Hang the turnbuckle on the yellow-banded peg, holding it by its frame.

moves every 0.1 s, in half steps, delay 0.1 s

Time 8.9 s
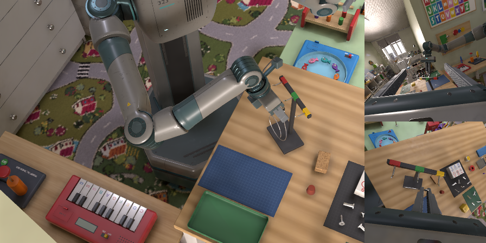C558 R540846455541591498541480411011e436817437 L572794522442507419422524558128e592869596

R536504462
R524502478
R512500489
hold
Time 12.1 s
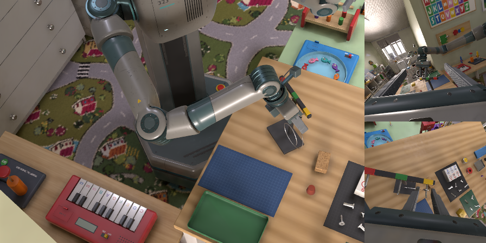C558 R552850451542591498541479411039e444817440 L572794522442507419422524558128e593869596

R464474491e479498491
R455464488
R446450490
R443438489
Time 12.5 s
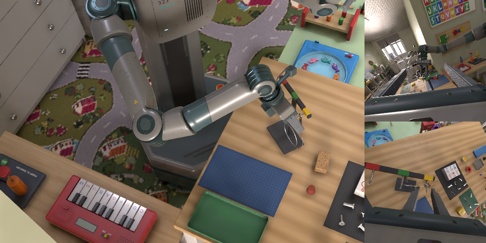C558 R549848450542591498541479411039e441817438 L572794522442507419422524558128e593869596

R443428492
R447428494
R455440495
R466454497
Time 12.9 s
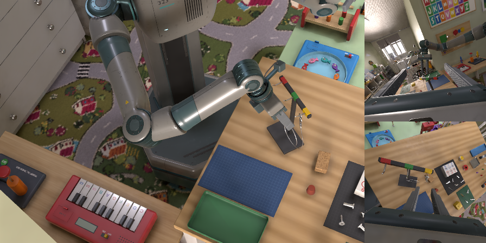C558 R539838448542591497541478411039e435812436 L572794522442507419422524558128e592869596

R479472498
hold
hold
hold
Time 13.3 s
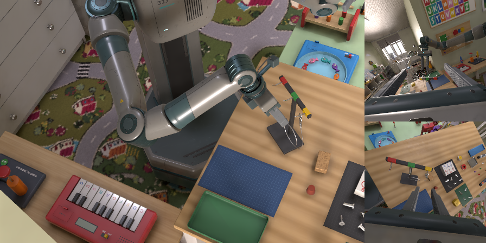C558 R535832447542591498541479411039e432809434 L572794522442507419422524558128e592869596

hold
hold
R497498502
hold
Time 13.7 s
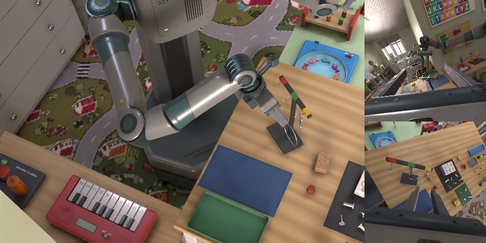C558 R535832447542591498541479411039e432808434 L572794522442507419422524558128e592869596

hold
hold
hold
hold
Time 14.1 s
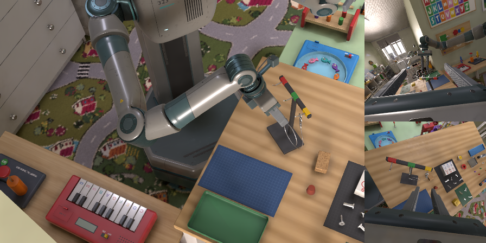C558 R535832447542591498541479411039e432808434 L572794522442507419422524558128e592869596

done
